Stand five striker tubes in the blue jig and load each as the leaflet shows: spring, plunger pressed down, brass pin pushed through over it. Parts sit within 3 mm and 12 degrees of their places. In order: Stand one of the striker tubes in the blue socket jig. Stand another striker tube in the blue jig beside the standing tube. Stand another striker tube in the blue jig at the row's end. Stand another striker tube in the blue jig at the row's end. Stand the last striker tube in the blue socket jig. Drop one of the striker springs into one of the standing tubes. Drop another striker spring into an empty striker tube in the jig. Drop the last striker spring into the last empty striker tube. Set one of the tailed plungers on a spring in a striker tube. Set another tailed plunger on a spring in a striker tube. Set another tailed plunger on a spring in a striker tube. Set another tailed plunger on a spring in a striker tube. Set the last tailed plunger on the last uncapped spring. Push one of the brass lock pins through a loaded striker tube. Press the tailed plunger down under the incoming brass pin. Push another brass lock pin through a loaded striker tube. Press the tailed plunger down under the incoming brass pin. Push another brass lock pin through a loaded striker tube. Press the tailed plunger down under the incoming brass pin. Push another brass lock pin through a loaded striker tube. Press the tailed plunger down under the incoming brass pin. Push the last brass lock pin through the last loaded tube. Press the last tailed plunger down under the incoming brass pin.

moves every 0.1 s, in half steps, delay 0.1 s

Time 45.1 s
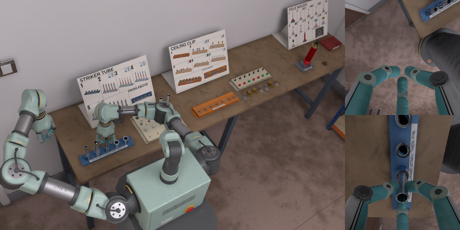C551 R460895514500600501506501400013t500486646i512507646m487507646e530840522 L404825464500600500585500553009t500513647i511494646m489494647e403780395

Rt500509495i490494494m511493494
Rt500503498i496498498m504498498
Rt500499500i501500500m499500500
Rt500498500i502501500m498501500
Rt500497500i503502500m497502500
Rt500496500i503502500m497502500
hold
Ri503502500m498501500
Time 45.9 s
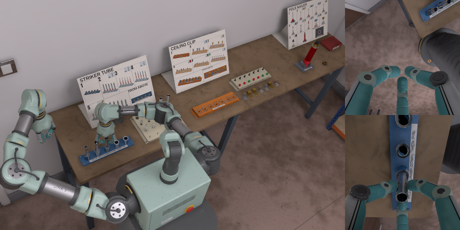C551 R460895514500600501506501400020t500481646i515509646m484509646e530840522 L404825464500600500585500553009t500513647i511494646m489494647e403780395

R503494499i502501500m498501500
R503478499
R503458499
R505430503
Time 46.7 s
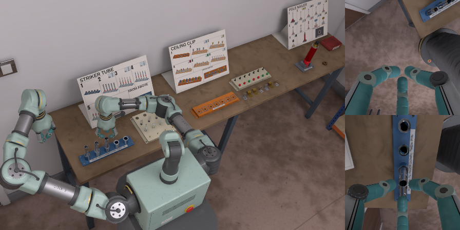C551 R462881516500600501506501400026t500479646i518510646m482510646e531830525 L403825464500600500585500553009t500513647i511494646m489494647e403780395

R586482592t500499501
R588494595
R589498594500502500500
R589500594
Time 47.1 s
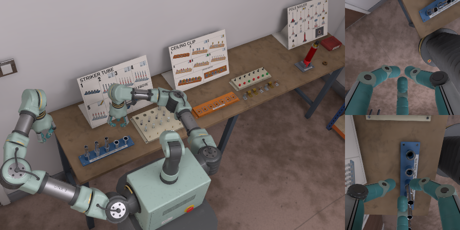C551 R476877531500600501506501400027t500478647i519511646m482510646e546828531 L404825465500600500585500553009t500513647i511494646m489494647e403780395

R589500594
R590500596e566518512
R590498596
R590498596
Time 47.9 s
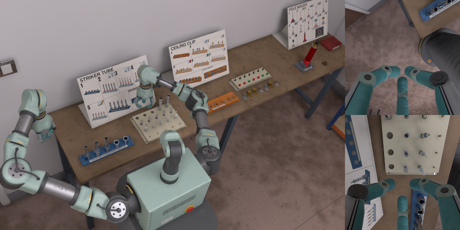C551 R507878566500600500504500400027t500478647i519511646m482510646e570831536 L404825464500600500585500553009t500513647i511494646m489494647e403780395

R588500593
R584510588
R573522578
R553540554
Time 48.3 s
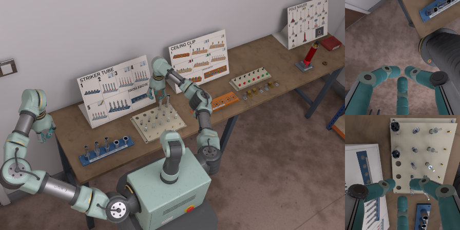C551 R522878583500600500504500400027t500478647i519511646m482510646e574831537 L404824464500600500585500553009t500513647i511494646m489494647e403780395

R531556530
R512562510
R504562500
R501554498
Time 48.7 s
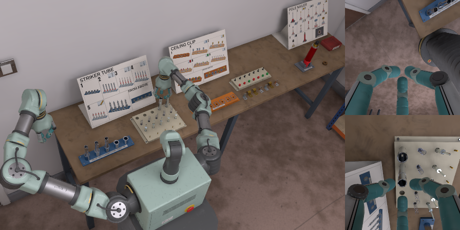C551 R529887591500600500504500400027t500478647i519511646m482510646e573835536 L404825464500600500585500553009t500513647i511494646m489494647e403780395

R500546496500502500500
R500528496
hold
hold
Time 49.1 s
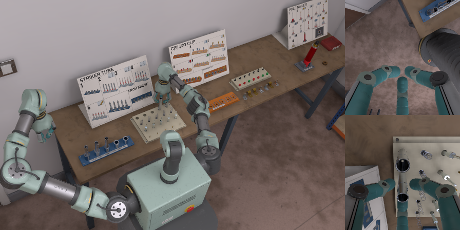C551 R529896591500600499504499400027t500478647i519511646m482510646e572840535 L404825464500600500585500553009t500513647i511494646m489494647e403780395

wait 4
R500496496
hold
hold
hold
Rt500505500i497499501m503498501
Rt500506500i497498501
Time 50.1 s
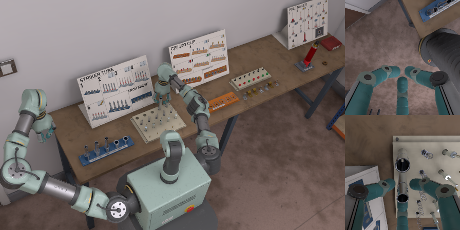C551 R529897591500600500504500400027t500478647i519511646m482510646e572840535 L404825464500600500585500553009t500513647i511494646m489494647e403780395

Rt500506500i496498500m504498500
Rt500506500i495497500m505497500
Rt500506500i495497500m505497500
Rt500501500i495497500m501499500
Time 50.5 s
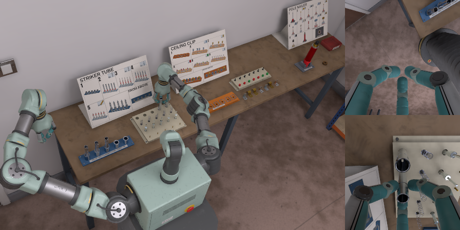C551 R529897591500600500504500400017t500485647i515509647m485508647e572840535 L404825464500600500585500553009t500513647i511494646m489494647e403780395

Rt500504498i496498498m505497497
Rt500509495i490494494m512493493
Rt500513493i486492491m517491490
Rt500510495i488493493m513493493
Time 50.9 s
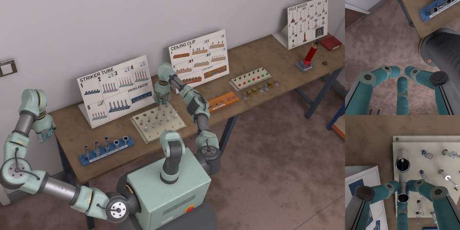C551 R529897591500600500504500400014t500487647i513508647m486508647e572840535 L404825464500600500585500553009t500513647i511494646m489494647e403780395

R502494497
R502478497
R502458497i488494493
R500430496
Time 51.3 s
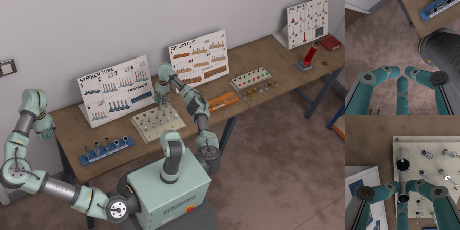C551 R529896591500600500503500400013t500487646i513507647m487507647e572840535 L404825464500600500585500553009t500513647i511494646m489494647e403780395

R497410491
R481410471t500510495i487493492m514492492
R459424445t500511494i485492491m516491491
R440454420t500513494i484491491m517490490
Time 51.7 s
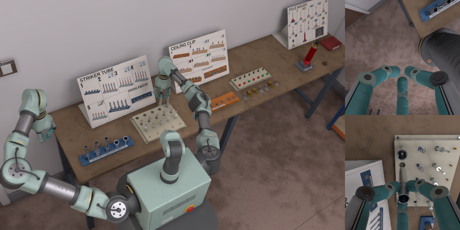C551 R527883590500600500503500400013t500487646i513507646m487507647e574834536 L404824464500600500585500553009t500513647i511494646m489494647e403780395

R426480404
R419496397
R417500396
R417500396
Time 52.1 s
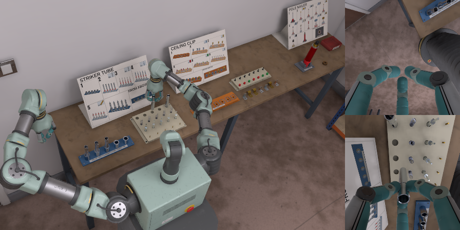C551 R515878574500600500503500400012t500488646i513507646m487507647e574832536 L404824464500600500585500553009t500513647i511494646m489494647e403780395

R420500396
R418500395i483492490
R420500396
R418500395
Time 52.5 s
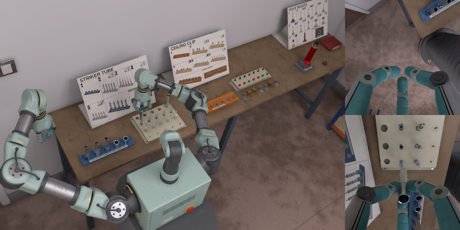C551 R500878556500600500503500400012t500488646i513507646m487507647e567832536 L404825464500600500585500553009t500513647i511494646m489494647e403780395

R420500396
R419500397
R420502398
R424506403e419508474
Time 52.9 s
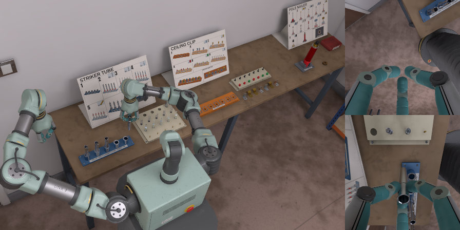C551 R485879538500600500503500400012t500488646i513508646m487507647e555830534 L404825464500600500585500553009t500513647i511494646m489494647e403780395

R434510414
R457522441
R479530470
R495524490
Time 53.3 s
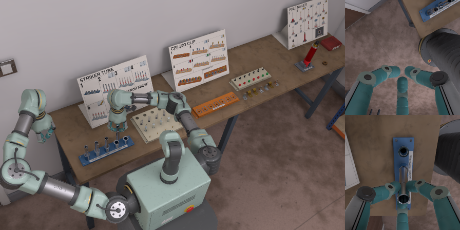C551 R473881522500600500504500400012t500488646i513508646m487507647e543831530 L403825464500600500585500553009t500513647i511494646m489494647e403780395

R502510497m518491489
hold
hold
hold
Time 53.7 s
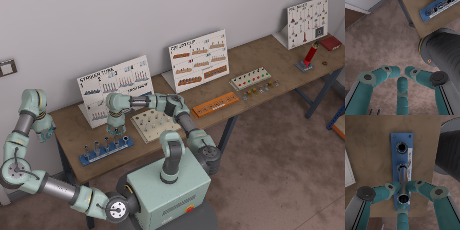C551 R472885521500600500503500400012t500488646i513508646m487508647e542834529 L404825464500600500585500553009t500513647i511494646m489494647e403780395

hold
hold
R504498500
R503498502
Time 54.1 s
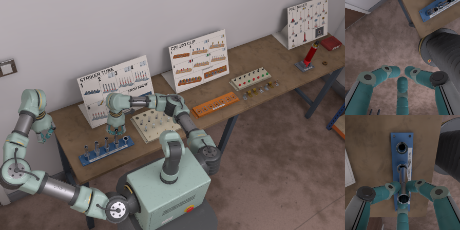C551 R472885521500600500504500400012t500488646i513508646m487508647e542834529 L403825464500600500585500553009t500513647i511494646m489494647e403780395

R503498502
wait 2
R504498500
R503500502501504503500
R503502502
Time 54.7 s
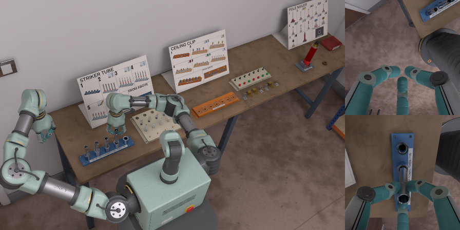C551 R472885522500600500503500400012t500488646i513508646m487508647e542834529 L404825464500600500585500553009t500513647i511494646m489494647e403780395

R504504500499506502500
R503506499
R503508499500504500500
R501514498
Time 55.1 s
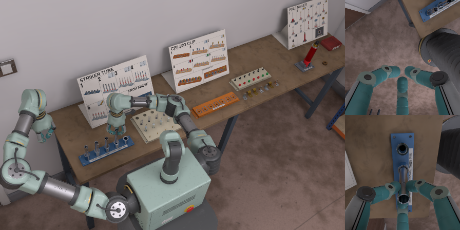C551 R472886522499600499500499400012t500488646i513508646m487508647e543835529 L404825464500600500585500553009t500513647i511494646m489494647e403780395

R503522499
R503532499
R504536498
R503530499
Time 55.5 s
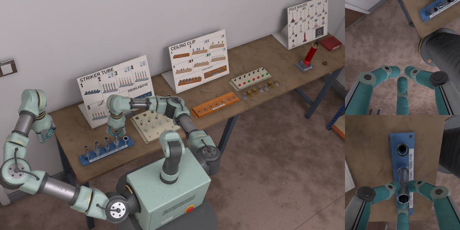C551 R472890522499600500500500400012t500488646i513508646m487508647e543838529 L403825464500600500585500553009t500513647i511494646m489494647e403780395

R503522499
R503512499
hold
hold
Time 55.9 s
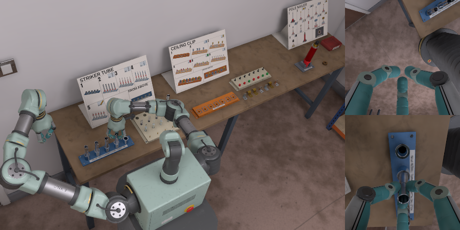C551 R472895522499600499500499400012t500488646i513508646m487508647e543842528 L404825464500600500585500553009t500513647i511494646m489494647e403780395

hold
Rt500506497i491496496m509495496
Rt500501500i499500500m501500500
Rt500498500i501501500m499501500
Rt500497500i502501500m498501500
Rt500496499i503501499m497501499
Rt500493500i506503500m494503500
